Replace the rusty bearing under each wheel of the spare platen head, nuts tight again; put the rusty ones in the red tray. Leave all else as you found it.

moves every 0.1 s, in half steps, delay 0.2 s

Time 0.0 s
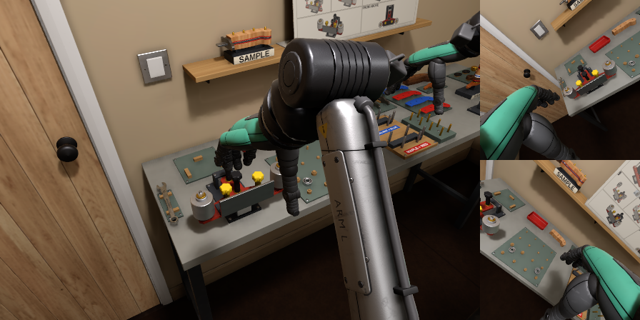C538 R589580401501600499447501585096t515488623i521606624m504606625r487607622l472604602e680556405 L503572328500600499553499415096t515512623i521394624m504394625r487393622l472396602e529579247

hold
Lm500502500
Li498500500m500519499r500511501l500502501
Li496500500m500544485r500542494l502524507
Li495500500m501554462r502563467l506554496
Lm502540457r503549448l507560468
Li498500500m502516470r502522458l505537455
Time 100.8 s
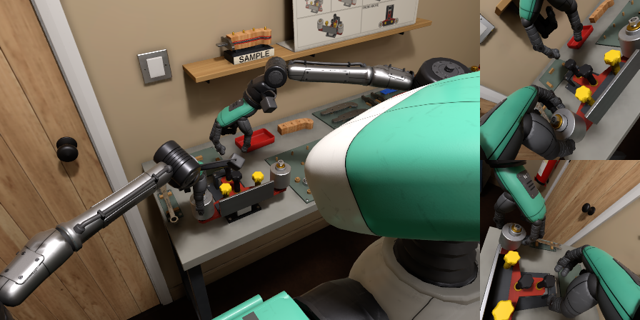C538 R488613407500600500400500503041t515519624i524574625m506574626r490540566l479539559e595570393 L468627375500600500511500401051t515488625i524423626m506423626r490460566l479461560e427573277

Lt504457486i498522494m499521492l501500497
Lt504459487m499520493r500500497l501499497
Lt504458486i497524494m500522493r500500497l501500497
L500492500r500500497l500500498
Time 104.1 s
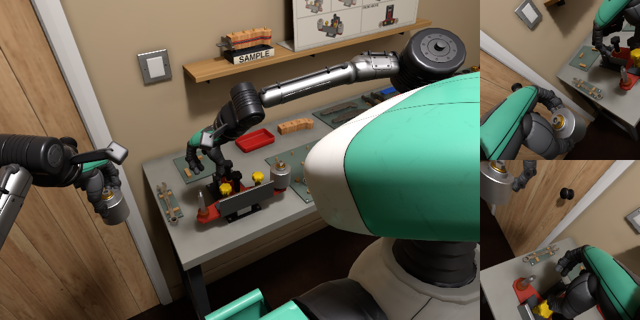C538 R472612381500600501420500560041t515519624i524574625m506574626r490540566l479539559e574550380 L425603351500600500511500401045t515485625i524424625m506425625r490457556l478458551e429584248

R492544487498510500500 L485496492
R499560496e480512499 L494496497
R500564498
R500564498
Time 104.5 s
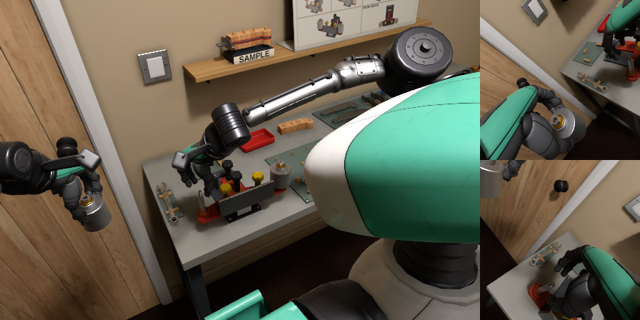C538 R469617376500600500428500569041t515519624i524574625m506574626r490540566l479539559e569551378 L420602349500600500511500401045t515485625i524424625m506425625r490457556l478458551e429585247

R500564498
R502556500
R502542500
R502522500
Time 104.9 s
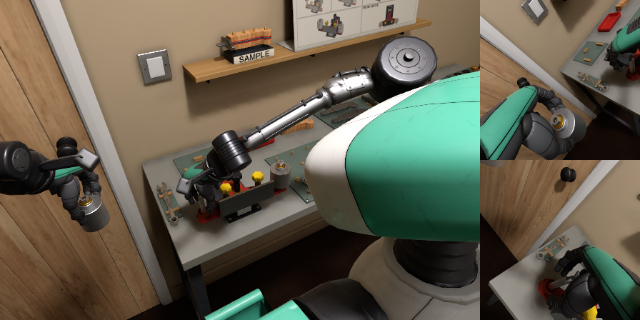C538 R469633375501600500428501569041t515519624i524574625m506574626r490540566l479539559e565556379 L420602348500600500511500401045t515485625i524424625m506425625r490457556l478458551e429585247

Re497496496
hold
hold
hold
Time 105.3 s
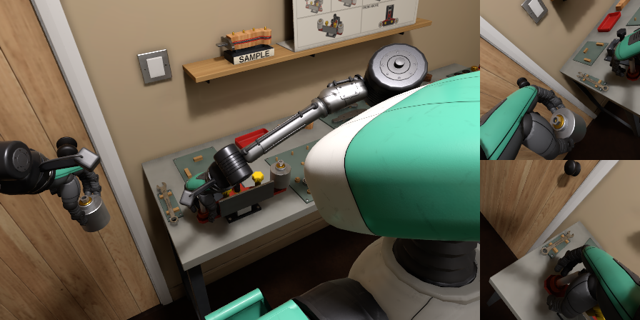C538 R469637376500600500428500569041t515519624i524574625m506574626r490540566l479539559e564557379 L420602349500600500511500401045t515485625i524424625m506425625r490457556l478458551e429585247

hold
Lt506457485
L502496500
hold
hold
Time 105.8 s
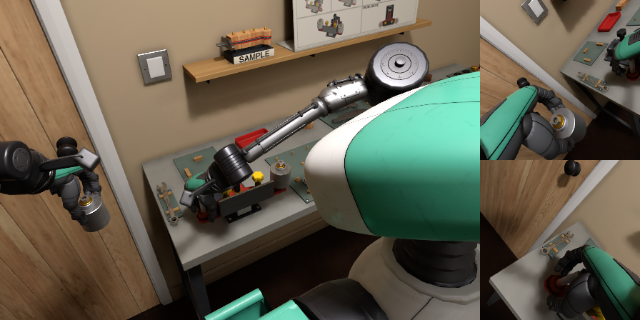C538 R469637376500600500428500569041t515519624i524574625m506574626r490540566l479539559e564557379 L420602349500600500511500401045t516485625i524424625m506425625r490457556l478458551e429585247

hold
Rt500502500m500498499
R500500502t501508499i500497500m500495499r500500498l500501499
Rt500505500i500496500m500495500r500500499l500501500
Rt500504500i500496500m500496500l500500501
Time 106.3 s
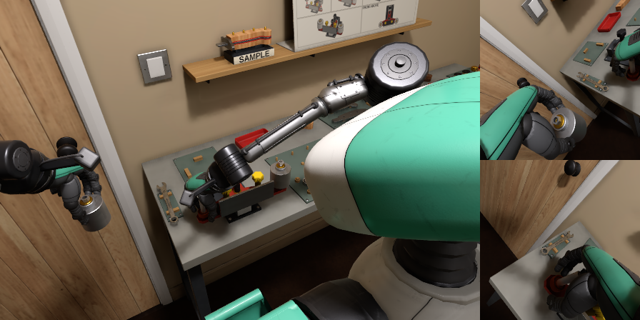C538 R469637376500600500428500569037t515522624i523574625m506572625r490540566l479539559e564557379 L420602349500600500511500401045t517485625i524424625m506426625r490457556l478458551e429585247

Ri500496500m500496500r500500501
Rt500503500i500496500m500495500
Rt500503500i500496500m500495500 Lt503457485
Rt500503500i500496500m500495500
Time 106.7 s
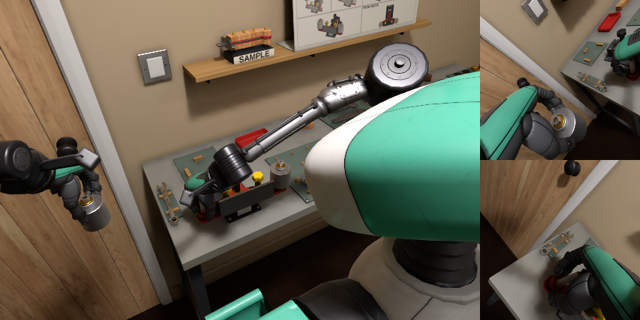C538 R469637376500600500428500569028t515525624i523569625m506567625r490540566l479539560e564557379 L420602349500600500511500401045t517485625i524424625m506426625r490457556l478458551e429585247

Rt500498500i500496500m501500500
Ri500496500
Ri500496500
R502498498t500506499i500498499m499497499
R502498498t501519495i499493497m499491496r500500498l500500498
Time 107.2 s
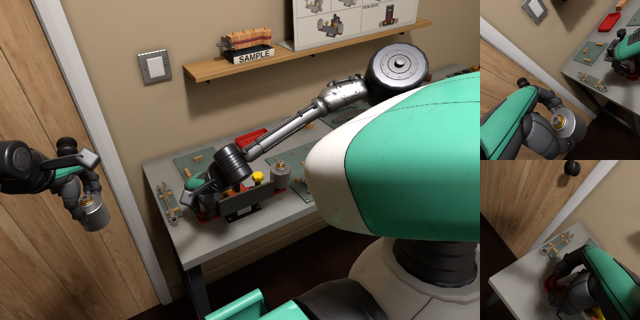C538 R469637376500600500428500569025t515524624i524563626m507565625r490540566l479539560e564557379 L420602349500600500511500401045t516485625i524424625m506426625r490457556l478458551e429585247

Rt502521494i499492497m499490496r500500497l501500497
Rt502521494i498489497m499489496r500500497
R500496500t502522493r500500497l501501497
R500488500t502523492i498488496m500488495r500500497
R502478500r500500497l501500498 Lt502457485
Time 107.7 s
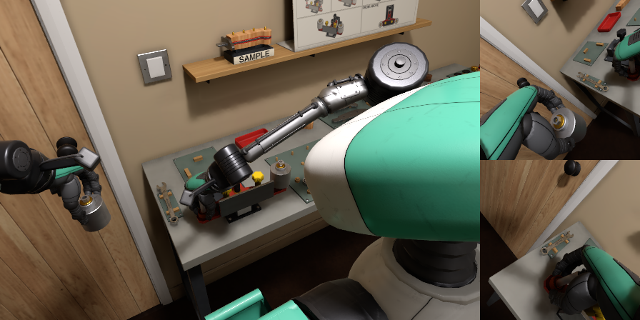C538 R469637376500600500428500569020t515528624i524563625m506563625r490540563l479539557e564557379 L420602349500600500511500401045t516485625i524424625m506426625r490457556l478458551e429585247

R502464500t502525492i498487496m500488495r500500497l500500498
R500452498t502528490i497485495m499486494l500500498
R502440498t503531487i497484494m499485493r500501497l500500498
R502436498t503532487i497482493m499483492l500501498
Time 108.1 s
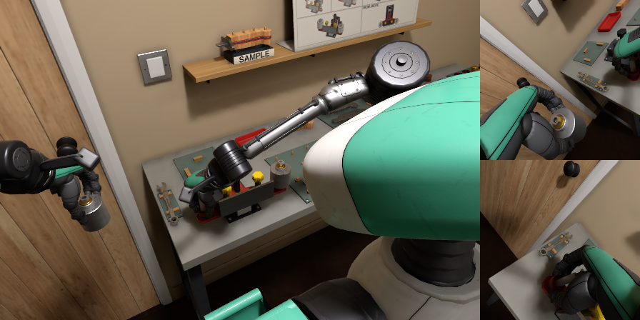C538 R469633376501600500428501569019t515528624i524562625m506563625r490540560l479540554e565555379 L420602349500600500511500401045t515485625i524424625m506425625r490457556l478458551e429585247

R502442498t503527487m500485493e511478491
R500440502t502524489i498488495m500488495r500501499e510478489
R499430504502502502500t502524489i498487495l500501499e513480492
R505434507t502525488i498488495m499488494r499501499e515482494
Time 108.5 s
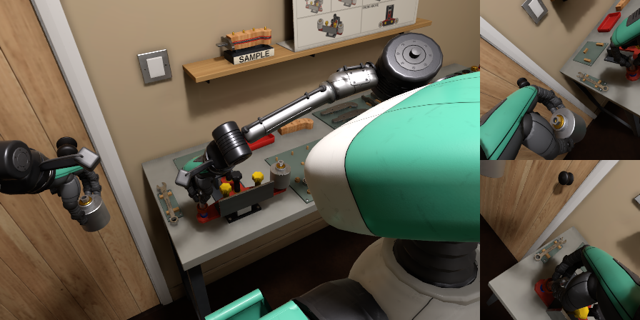C538 R470623376501600500428501569002t517539622i523556624m506555623r490541557l478541552e568551377 L420602349500600500511500401045t515485625i524424625m506425625r490457556l478458551e429585247

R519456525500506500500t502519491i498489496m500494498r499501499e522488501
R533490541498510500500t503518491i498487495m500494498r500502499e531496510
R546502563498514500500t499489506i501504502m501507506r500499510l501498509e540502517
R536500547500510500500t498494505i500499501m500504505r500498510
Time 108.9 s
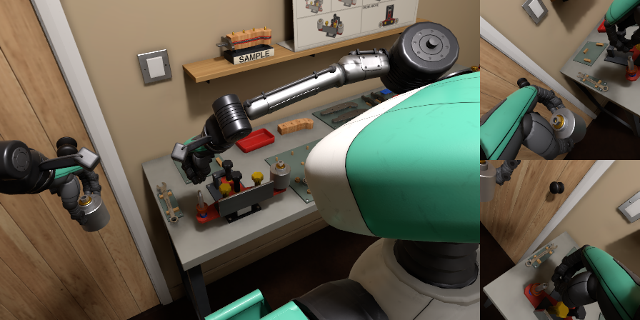C538 R472611379500600500430500572000t517548619i523554624m506547620r490542556l478542551e573548378 L420602348500600500511500401045t514485625i524424625m506425625r490457556l478458551e429585247

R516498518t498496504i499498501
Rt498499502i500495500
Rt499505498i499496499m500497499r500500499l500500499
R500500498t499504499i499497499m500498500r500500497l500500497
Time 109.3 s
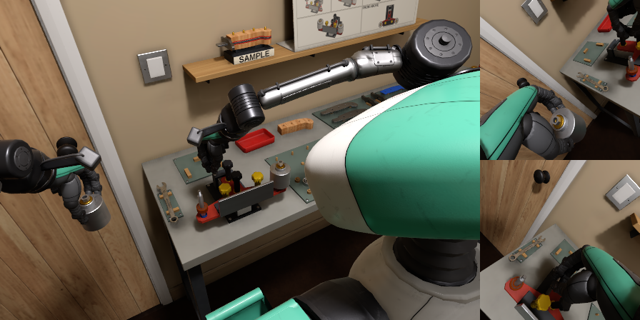C538 R477612387500600500434500575000t517543624i524554626m506550625r490540566l479539560e578549380 L420602349500600500511500401045t514485625i524424625m506425625r490457556l478458551e429585247

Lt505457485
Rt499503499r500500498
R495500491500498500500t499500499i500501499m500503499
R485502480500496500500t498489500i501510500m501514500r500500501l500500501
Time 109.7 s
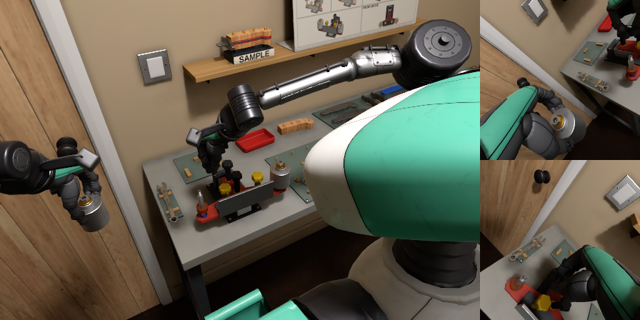C538 R477612386500600500434500575000t517543625i524553626m506549625r490540563l479539557e577549379 L420602349500600500511500401045t515485625i524424625m506425625r490457556l478458551e429585247

R476506469500494500500t498479500i501517500m501518500r500500502l500500502
R471508460500492500500t499478500i500519500m500521501r500500502
R471506460500492500500i499512500r500500502
R476504467500494500500m499507500l501500501
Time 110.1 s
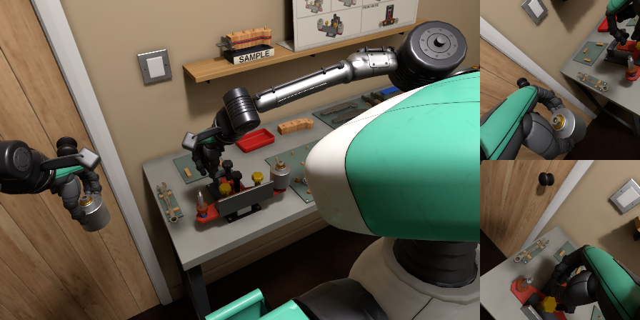C538 R474613383500600500432500574013t515533624i525562626m507561625r490540564l478539558e574549379 L420602349500600500511500401045t515485625i524424625m506425625r490457556l478458551e429585247

R485504480t500498500r500500501
R495502491
R500510498e498498498
R502524500e496502499
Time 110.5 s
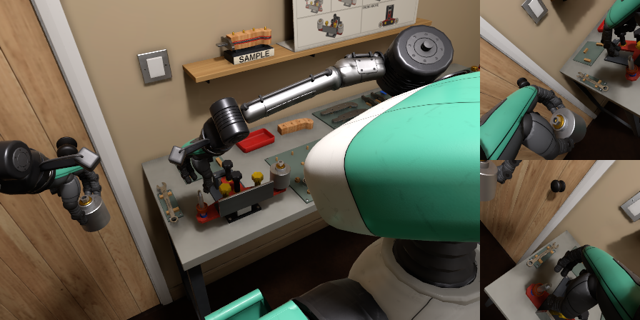C538 R469614376500600500429500571040t515519624i524574626m506574625r490540566l479539560e569550377 L420602349500600500511500401045t515485625i524424625m506425625r490457556l478458551e429585247

R502540500e494508503
R502550500e491516507
R500554500e489518507
R500556500e489518507
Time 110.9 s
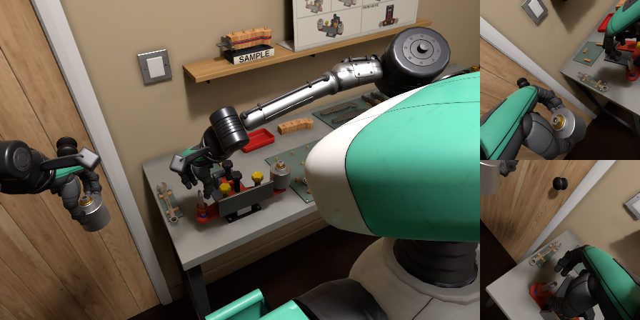C538 R469619376500600500429500571040t515519624i524574626m506574625r490540566l479539560e568551377 L420602349500600500511500401045t515485625i524424625m506425625r490457556l478458551e429585247

R500548498e487516504
R502540498e490512503
R502526500
R500510500
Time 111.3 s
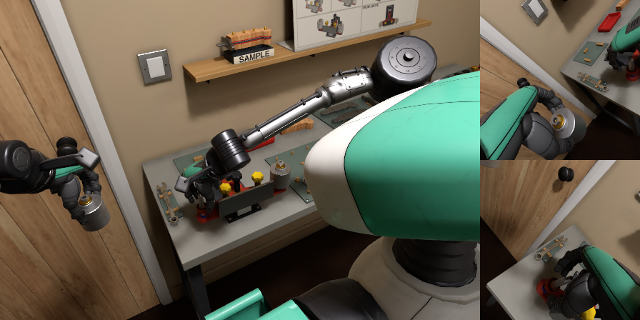C538 R469632376500600500429500571040t515519624i524574626m506574625r490540566l479539560e565555378 L420602349500600500511500401045t515485625i524424625m506425625r490457556l478458551e429585247

hold
hold
Rt500501500i500499500m500499500
R500496500t500503500i500497500m500497500
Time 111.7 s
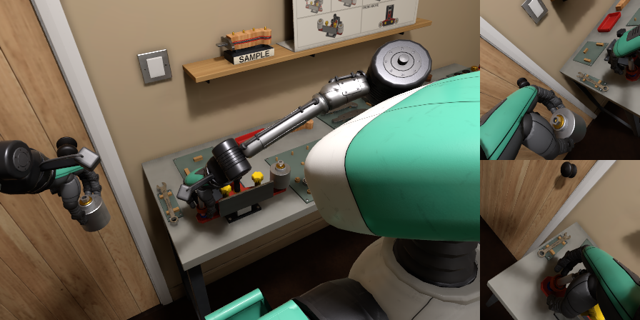C538 R469634376500600500429500571040t515519624i524574626m506574625r490540566l479539560e564556378 L420602349500600500511500401045t515485625i524424625m506425625r490457556l478458551e429585247

Rt500505500i500494500m500495500 Lt506457485
Rm500495500
Rt500504500i500494500m500495500
Rt500504500i500494500m500495500
Ri500494500m500495500
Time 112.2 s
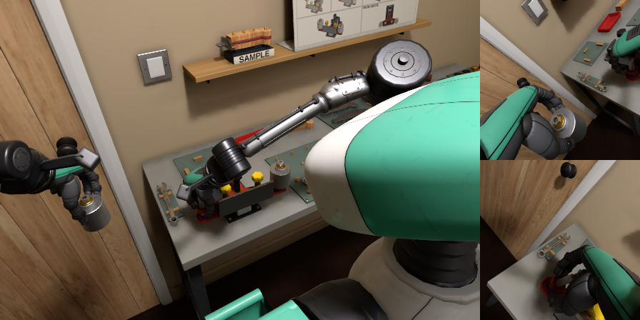C538 R469634376500600500429500571029t515524624i524567626m506568625r490540566l479539560e564556378 L420602349500600500511500401045t517485625i524424625m506426625r490457556l478458551e429585247

Rt500504500i500494500m500495500
Rt500499500i500499499m500498500
Rt501518495i498490497m500492497r500500499l500500499
Rt504537484i497481492m499484491r500500497l500500497
Rt506548473i496474488m499477487
Rr500500497l501500497
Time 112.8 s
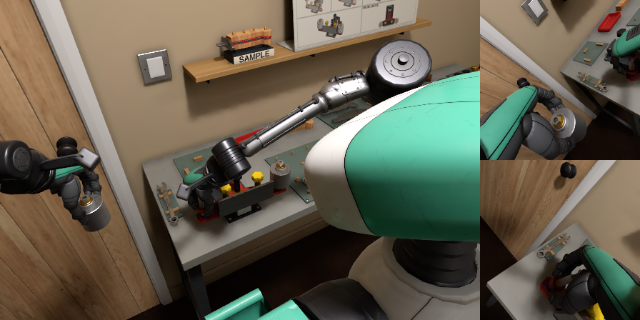C538 R469634376500600500429500571020t515528624i524562625m506563625r490540565l479539559e564556378 L420602349500600500511500401045t517485625i524424625m506426625r490457556l478458551e429585247

Rt507546474i495474488m501478489r500500497 Lt503457485
R502490500t507546474i496473488l501500498
R502482502r500500497l500500498
R500472500
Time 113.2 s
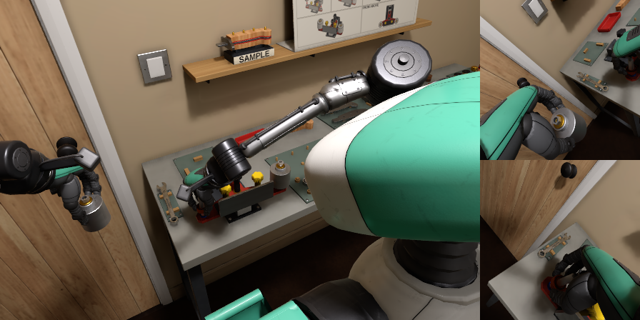C538 R469634376500600500429500571016t515530623i525562625m501561624r490540562l479539556e564556378 L420602349500600500511500401045t517485625i524424625m506426625r490457556l478458551e429585247

R500462500i495471486m503479488r500501497l500500498
R500456500
R500456500t504545474l500501498
R498454498
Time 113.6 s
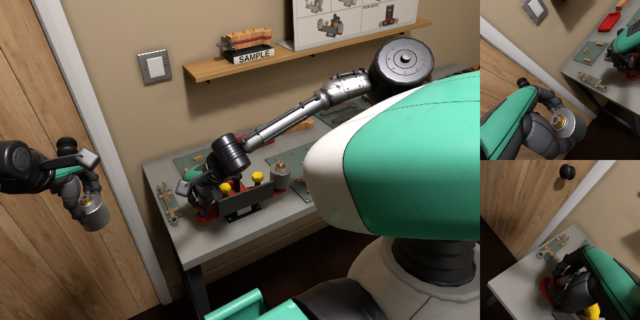C538 R469630376501600500429500571017t517530624i524563626m504561625r490540559l479540553e565554378 L420602349500600500511500401045t516485625i524424625m506426625r490457556l478458551e429585247

R499448496i494473487r500501499e511480491
R501448496e509482491
R502452498r499501499l500501499e511484493
R506460501t511546474r499501499e508490497
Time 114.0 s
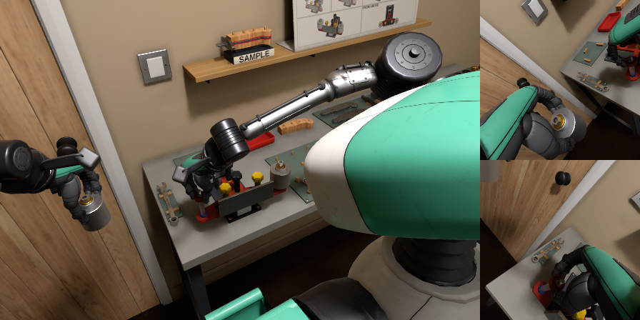C538 R469621376500600500429500571018t512529624i525561625m510563625r490541557l479540552e568551377 L420602349500600500511500401045t516485625i524424625m506426625r490457556l478458551e429585247

R509460509e512488498
R521474525500506500500t515546474i495475488m494474486r500501499
R533488543500510500500
R552496565500514500500 Lt502457485i498523494
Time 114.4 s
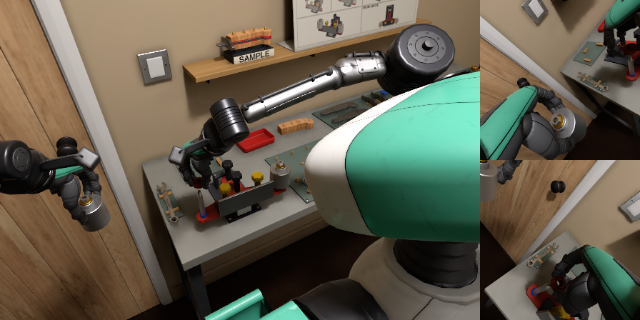C538 R469613377500600500429500571017t509530623i525560625m511564625r490542556l478541551e570549377 L420602349500600500511500401045t516485625i524424625m506426625r490457556l478458551e429585247

R563498583500518500500t513546473r500501500e556502520
R571500590500522500500i496473487m498477488e558502518
R571498590500522500500e558504516
R571498590500522500500t502548473i496472487m498482491e556508516
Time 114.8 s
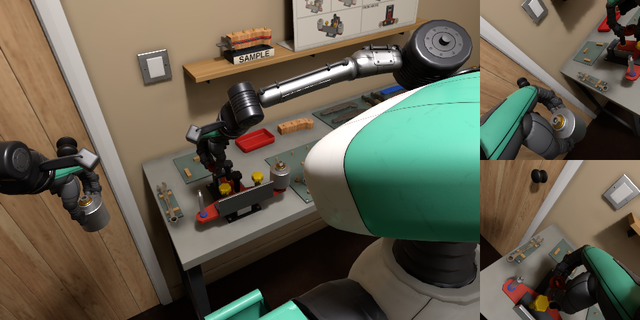C538 R481611392500600500438500579018t520529624i523562626m506560624r490543556l478541551e583549381 L420602349500600500511500401045t514485624i525424625m506425625r490457556l478458551e429585247

R571498590500522498500t498548473e551510513
R570498592500520498500e551512511
R568498592500520500500t496548472m499485492e545512508
R568502594502522500500e539514507
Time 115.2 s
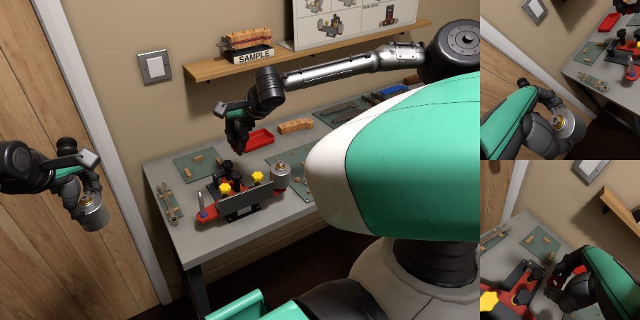C538 R496611412500600500452500588016t525529624i524562626m506557623r490543556l478541551e595551384 L420602349500600500511500401045t514485624i525424625m506425625r490457556l478458551e429585247

R564504595502522500500t496548473m498485492e529514508 Lt505457485
R552516596500522500500e513520512
R537528600500520500500t496548473i495473487e494526515
R517546599500520498500m499481490e467534520
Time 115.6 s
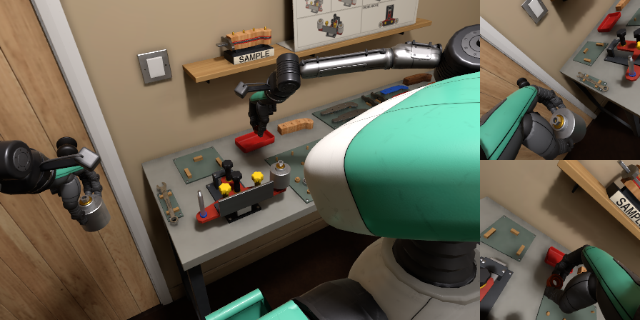C538 R509612429500600500465500594017t523528624i525562626m508559624r490543556l478541551e601553385 L420602349500600500511500401045t514485624i525424625m506425625r490457556l478458551e429585247

R499554597502518500500e451540522
R487562593502516500500t507545474m500476487e437546520
R484564591502516500500e429552515 Lt506457485i496523494
R482562586502516500500e422562512 Le500500502
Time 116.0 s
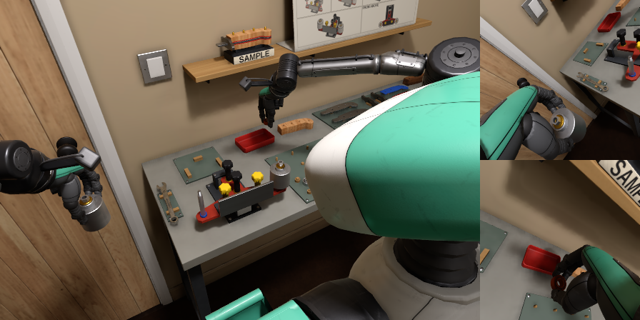C538 R514621451500600499479501598017t511530623i523562625m503563625r490543556l478541551e595560389 L420602349500600500511500401045t514485624i525424625m506425625r490457556l478458551e429585247

R481558578502514502500e420568507
R484544558502510502500e431558501
R489528535t511545474e454540498
R494512513502502500500e474520499
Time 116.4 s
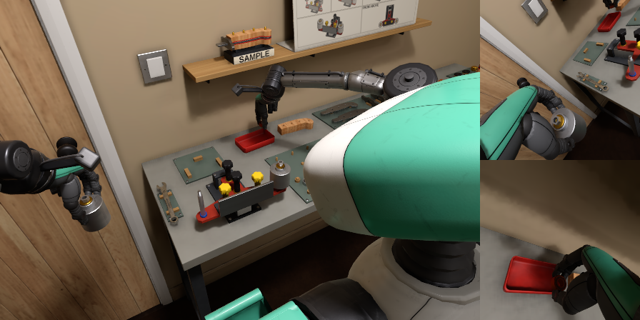C538 R510636471500600499491501600017t510530623i523561625m506564626r490543556l478541551e576576392 L420602349500600500511500401045t516485625i524424625m506426625r490457556l478458551e429585247

R497500504e490506499
Re500500498
hold
R500502498t512545474m499475486
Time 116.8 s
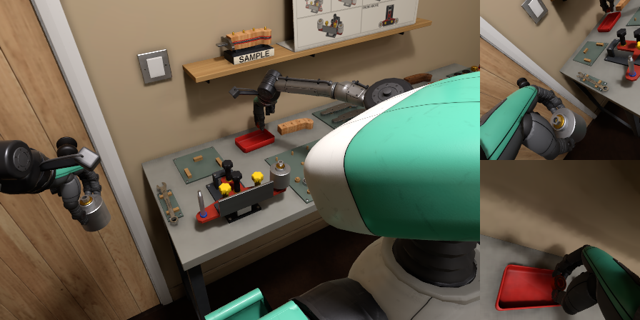C538 R510638475500600500492500600018t511530623i524561625m506564626r490543556l478541551e573579391 L420602349500600500511500401045t516485625i524424625m506426625r490457556l478458551e429585247

R500514500
R500528500
R500540500
R500546500t507546473i496473487m500478488
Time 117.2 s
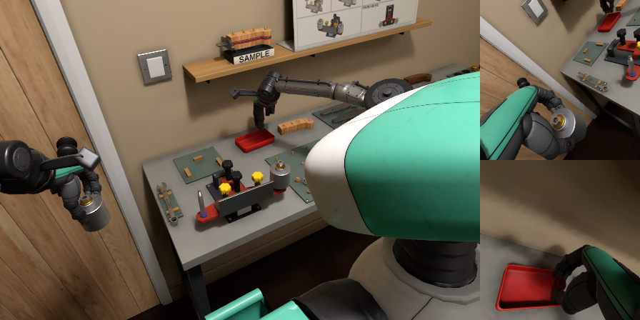C538 R509639475500600500493500600018t514530624i524562625m505563625r490543556l478541551e573580391 L420602349500600500511500401045t516485625i524424625m506426625r490457556l478458551e429585247

R500544500
R500542498t503538482i497478491m501484492
R500526498t500513497i500492498m502494498
Rt499499500i501500500m501501500
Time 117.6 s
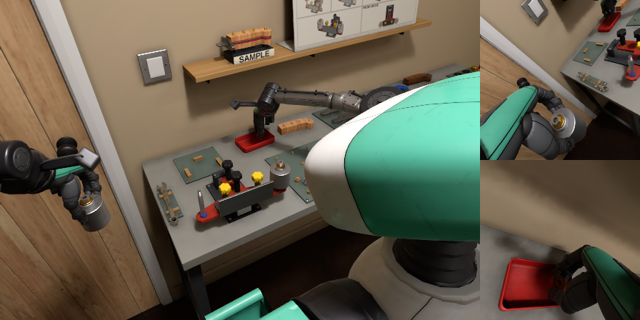C538 R509650475500600500492500600017t518530624i523563625m503560624r490543556l478541551e572586392 L420602349500600500511500401045t516485625i524424625m506426625r490457556l478458551e429585247

Rt499499500i500501500m500502500
Rt500499500i499502500m500502500 Lt503457485
Rt500499500i499502500m500502500
Rt500495500i499506500m501506500r500499501l500499501
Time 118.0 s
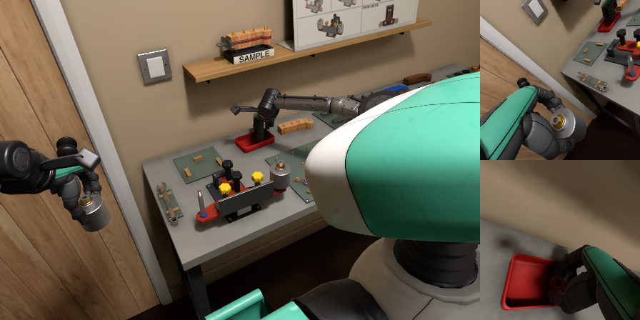C538 R509652474500600500492500600022t518527624i524564626m504563624r490543556l478541551e572586392 L420602349500600500511500401045t516485625i524424625m506426625r490457556l478458551e429585247

Rt498494499i500507499m501509500r500499502
Rt497495500i500507500m502506501r500498506l500499504
R502500500i501507500m501503501r500499504
Rt496494501i501508500m501502501r500499507l501499506
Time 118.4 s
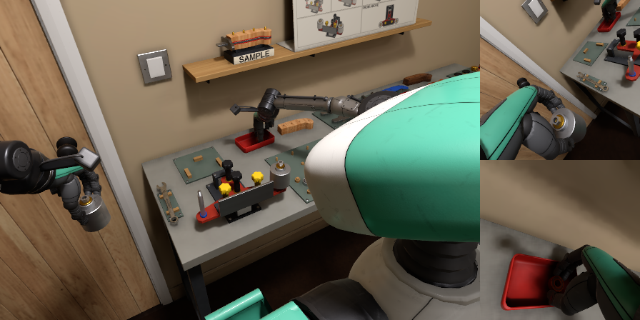C538 R509652474500600500492500600026t518526623i523567625m505568624r490542557l478541552e572586392 L420602349500600500511500401045t515485625i524424625m506425625r490457556l478458551e429585247

Rt496493501r500499505
Rt496492501i502508501m501502500r500499503l501499504
Rt496491502i502509502r500500501
Rt496490501r500500501
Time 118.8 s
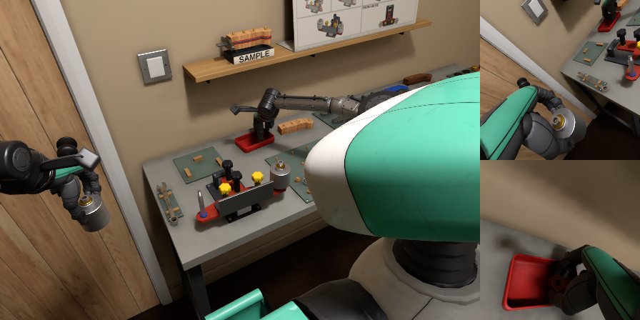C538 R509652474500600500493500600027t516527623i523567624m506570625r490540565l479539558e572586392 L420602349500600500511500401045t515485625i524424625m506425625r490457556l478458551e429585247

R500498500i502509502
R500484500t495489501m500501501
R502464500t495488501i501509501e504474499
R504446497m500499500
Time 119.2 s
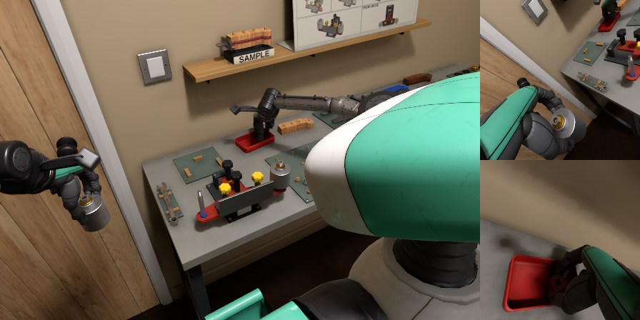C538 R509652474500600500493500600028t516527624i524569625m507571625r490540566l479539560e572586392 L420602349500600500511500401045t515485625i524424625m506425625r490457556l478458551e429585247

R505438491t498491500i500507500m500501500
R516448472500498500500t502499500i499500500m500503500
R529470449500494500500t504503500i499497500
R544484427500492500500t503505499i499495499e600454507
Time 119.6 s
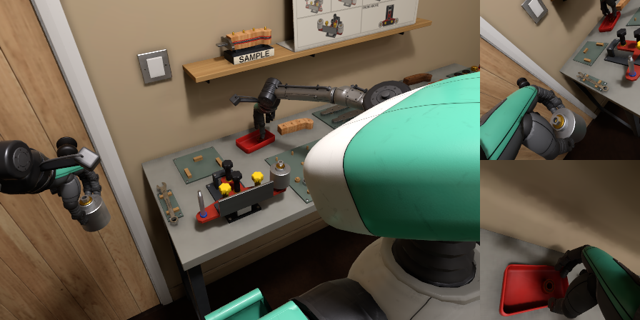C538 R510641473500600500492500600047t511514625i525579626m507572626r490540566l479539560e577577392 L420602349500600500511500401045t515485625i524424625m506425625r490457556l478458551e429585247

R553490408500492500500
R556492399500490500500t501502500
R556496397498490500500
R556498397498490500500e599502487
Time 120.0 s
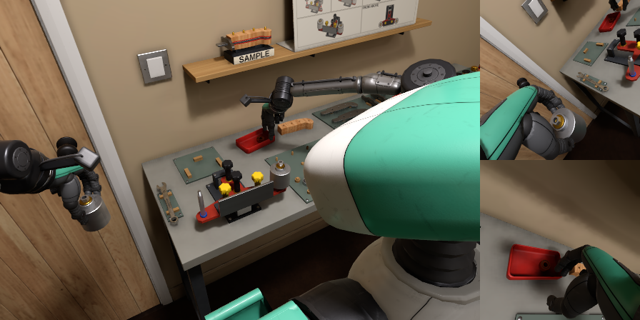C538 R518638459500600501488499599041t515519624i523574625m507574626r490540566l479539560e593569393 L420602349500600500511500401045t515485625i524424625m506425625r490457556l478458551e429585247

R556498399498490500500e593506482
R558496399498490500500e584504477
R558496401498490498500e578502472
R553498408498492498500e570510473
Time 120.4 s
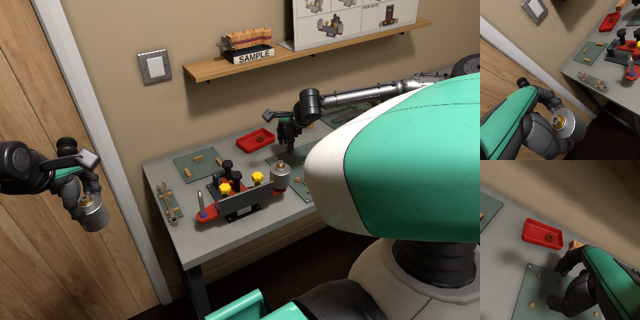C538 R531637435499600501480499598040t515520625i523574625m507574626r490540566l479539560e619567388 L420602349500600500511500401045t515485625i524424625m506425625r490457556l478458551e429585247

R545502421498494500500e560516476
R529510449498496500500e538524487
R513520476e520526499
R505518491498498498500
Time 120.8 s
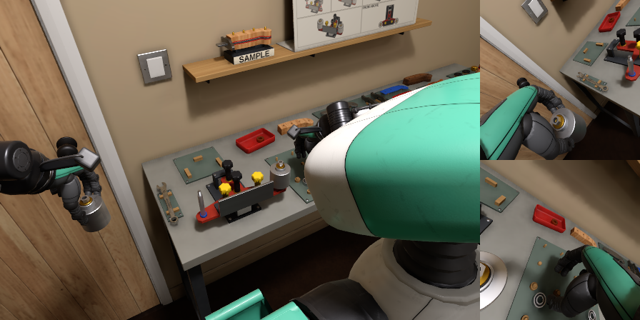C538 R541636416499600501474499597040t515520625i523574625m507574626r490540566l479539560e632571383 L420602349500600500511500401045t515485625i524424625m506425625r490457556l478458551e429585247

hold
hold
hold
R500510500500506500500m500499499
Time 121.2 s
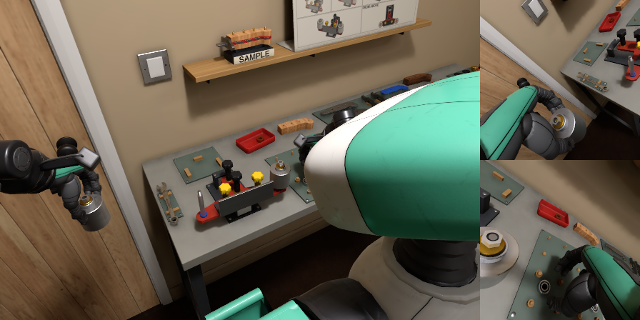C538 R542639414500600500473500596040t515520625i523574625m507574626r490540566l479539560e633573384 L420602349500600500511500401045t515485625i524424625m506425625r490457556l478458551e429585247

R498522502500510500500t500501500i500499500
R496532501500510500500
R496536501500510500500
R498534500
